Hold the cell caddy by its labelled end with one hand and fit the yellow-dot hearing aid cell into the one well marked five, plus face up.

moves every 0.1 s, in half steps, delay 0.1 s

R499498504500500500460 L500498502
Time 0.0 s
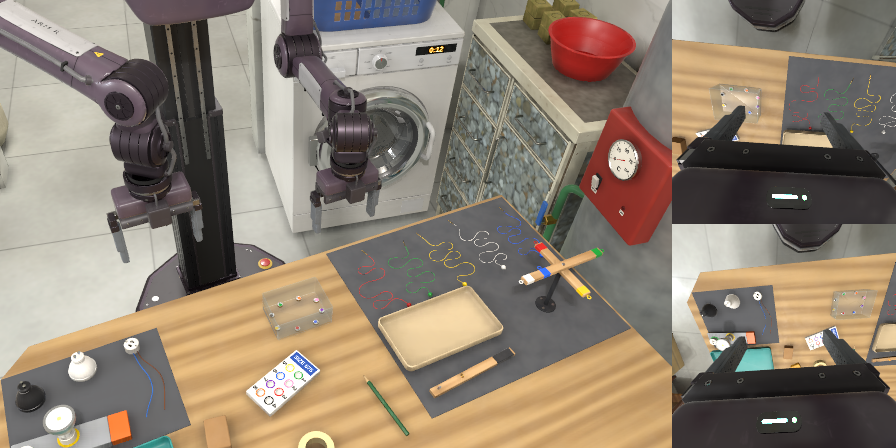C544 R438690429500600500589500545110e373593455 L515716477500600500589500545110e487672563

R509496506500492500460
R523492509498480500460
R542486514498462500500
R559480519500444500500
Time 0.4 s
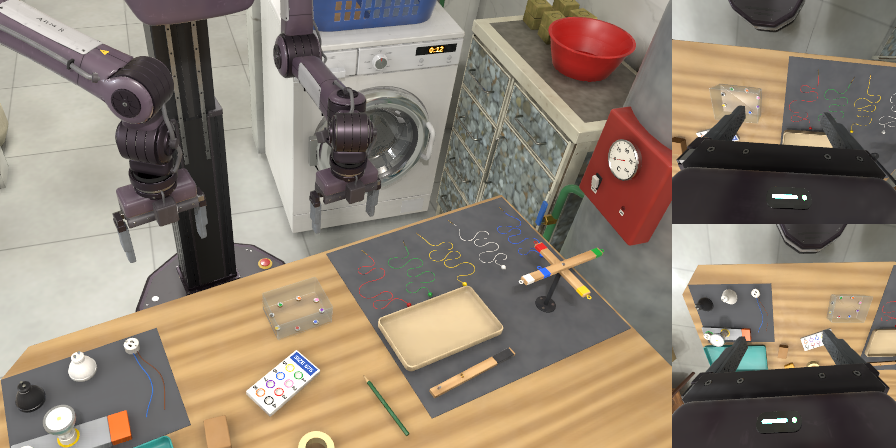C544 R441689430500600500584500554102e375593454 L514716477500600500589500545110e487672563

R570478524500434500460
R574478525500430500460e571476504
R577476523500430500460
R574476525498430500466
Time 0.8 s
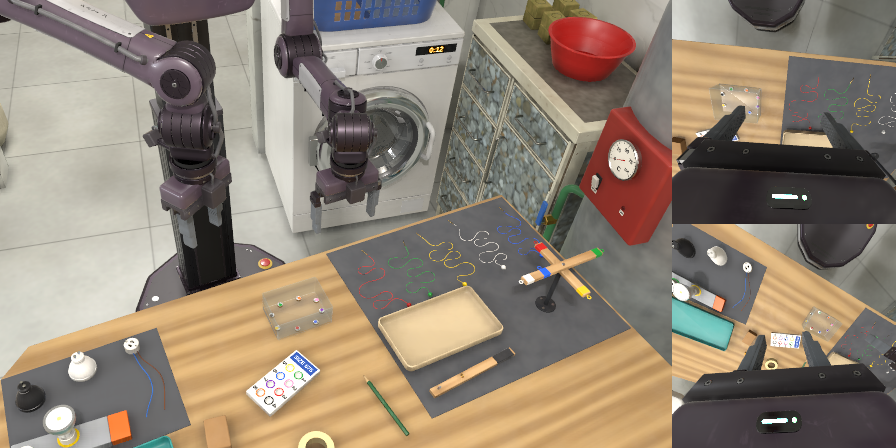C544 R456684434500600500547500588044e388589454 L515716477500600500589500545110e487672563

R574476525498430500500
R572478524500428500500
R570478524500430500500
R569478522500434500500e575484529
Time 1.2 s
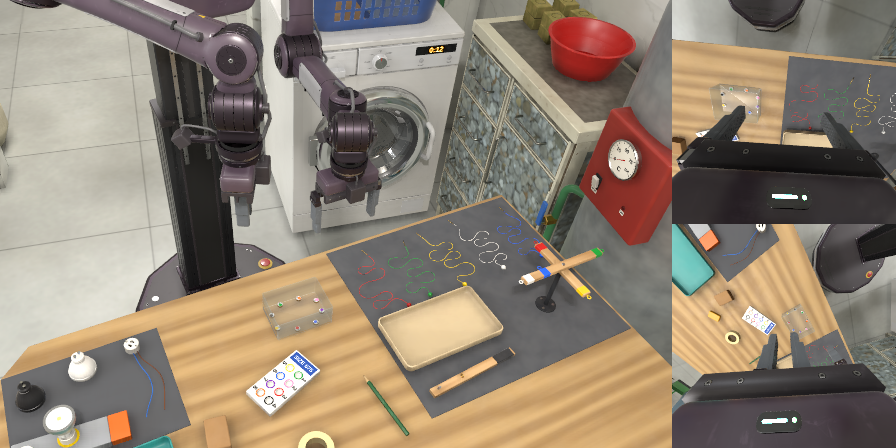C544 R473680439500600500494500600018e403585458 L515716477500600500589500545110e487672563

R557482519500446500500e563484529
R538486513498462500500
R519492508498480500500
R503496505500492500500
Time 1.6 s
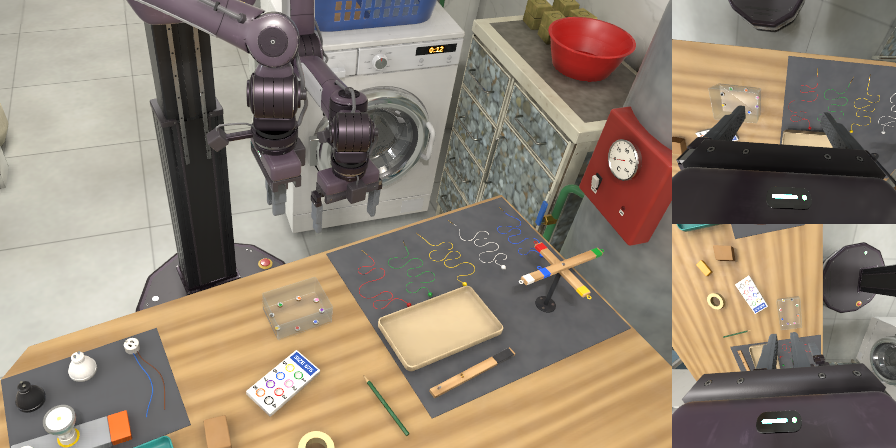C544 R484676443500600500459500591018e416581463 L515716477500600500589500545110e487672563

hold
hold
R498500502
hold
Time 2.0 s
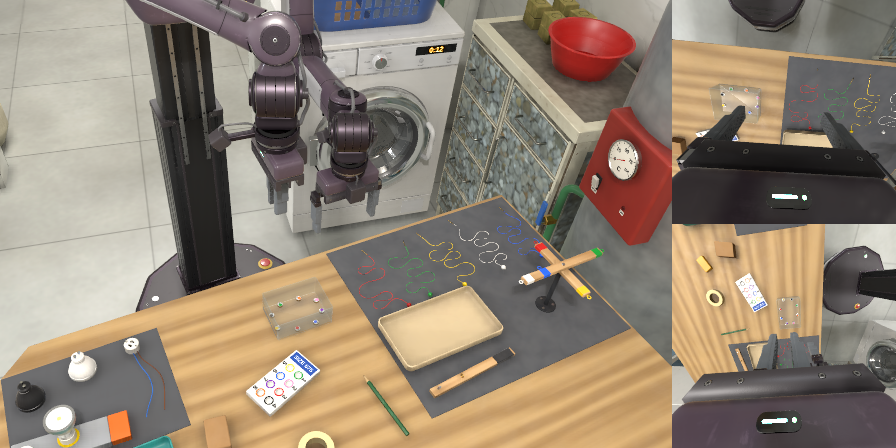C544 R484676442500600500458500591018e417581464 L515716477500600500589500545110e487672563

hold
L503496497497504497500
L508488483493512494500
L516478465488524489500
L523468444481536483500
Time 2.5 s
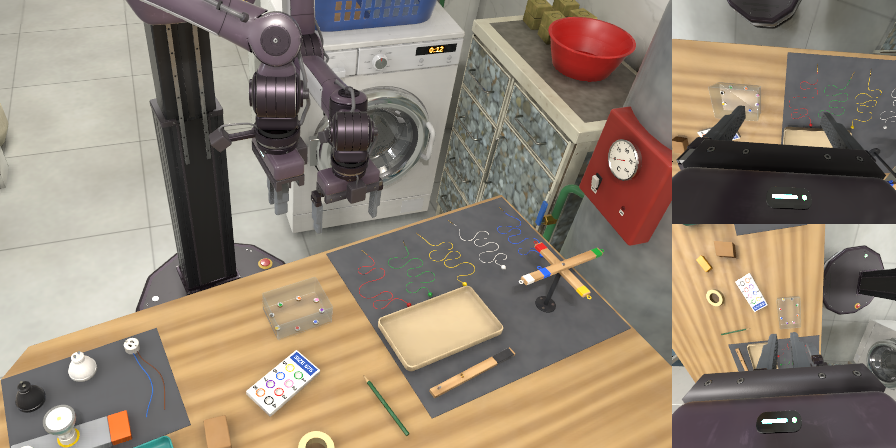C544 R484676443500600500458500591018e417581464 L516715475502600498591499541110e488672562

L530458429477546476500
L533444417474558470500
L533430407471568463500e560484479
L529420400471576455500e566478478
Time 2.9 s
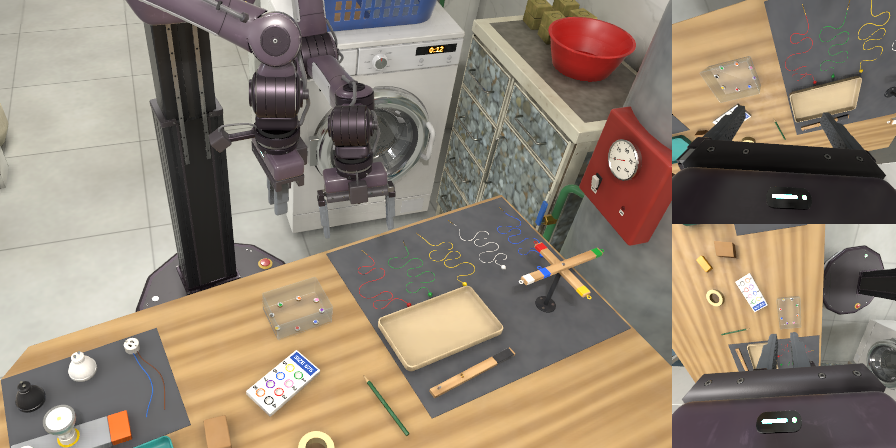C544 R484676442500600500458500591018e417581464 L522707460515597479599486508110e497670558

L523410397473584447500e573470477
L516404399475590439500e577462476
L510402408478594432500e581456479
L504406419482594426500e582450481
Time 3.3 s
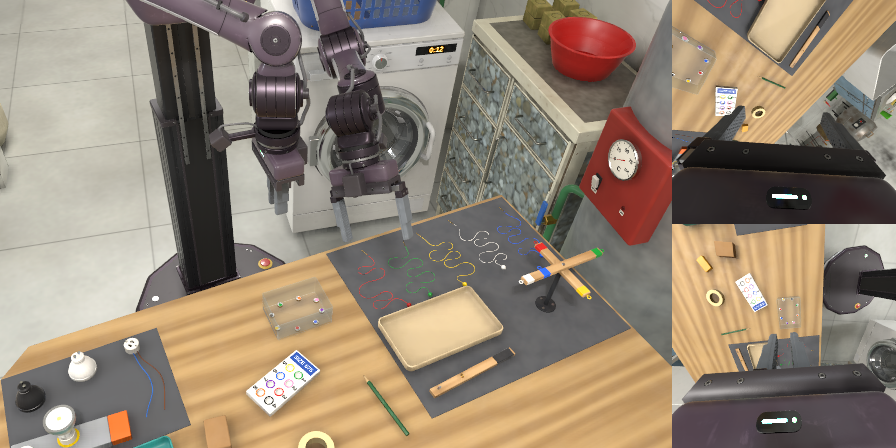C544 R484676443500600500458500591018e417581463 L528688437527581447574448457110e512664554

L499412432485592423500e581442485
L495422448489590420500e578436491
L496434462492586418500e573434494
L499446477494582419500e567432501
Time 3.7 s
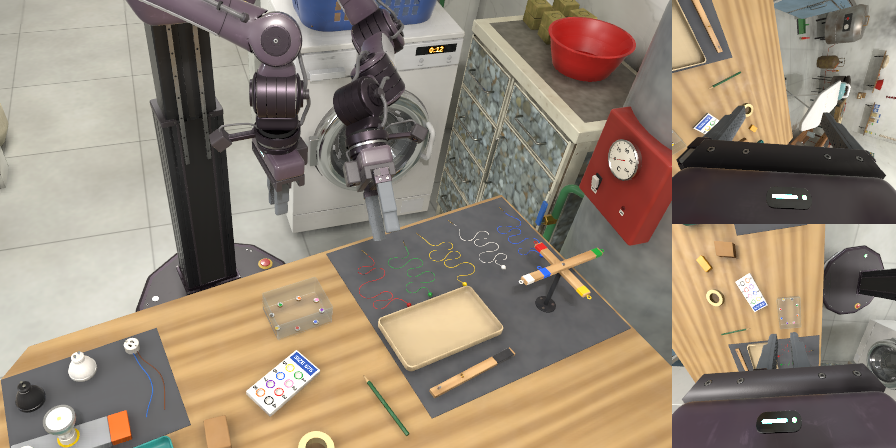C544 R484676442500600500458500591018e416581463 L528670422521559422494421439110e530652552

L506460493497576421500e560432505
L511468505498570426500e553434510
L517478514498564434500e544438512
L522484521499556440500e538442515
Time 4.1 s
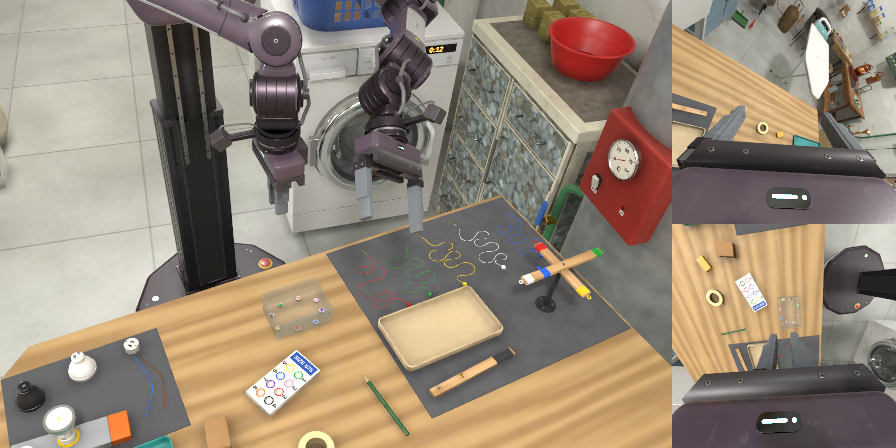C544 R485676443500600500458500591018e416581463 L530661419504550413423447466110e544637554

L523490526499550449500e531450515
L523492528501542457500e524458513
L521494527502534464500e518464510
L517496524500526471500e512472509
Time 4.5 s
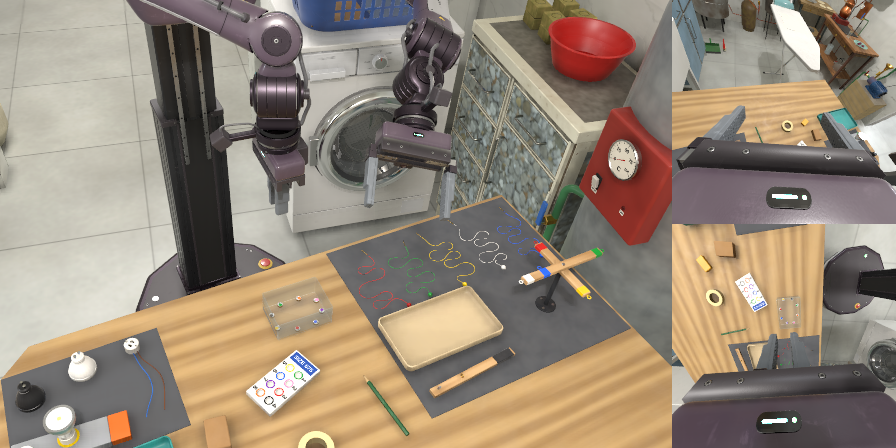C544 R485676443499600500458500591018e416581463 L536658424491551414401483500110e551626559

L514498520500520482500e509480506
L507496514501512488500
L503498507499506494500
L498496502
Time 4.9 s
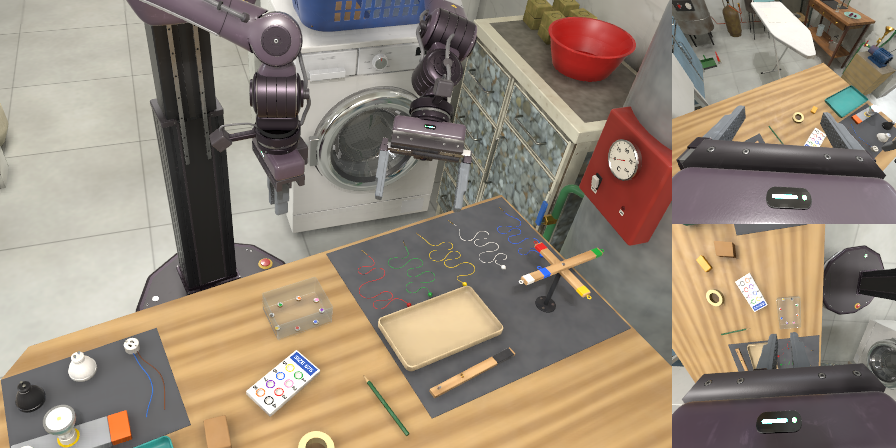C544 R485677443499600500458500591018e416581463 L539658428486553416401499516110e554621562

hold
hold
hold
hold
L493496503
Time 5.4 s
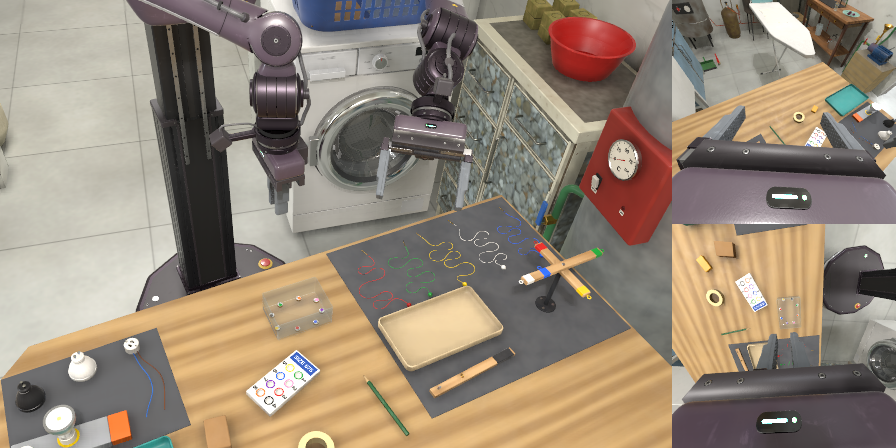C544 R485676443500600500458500591018e416581463 L539658428486552416401500517110e554621562

hold
L495496503
L495498503
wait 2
R496502501 L496500501
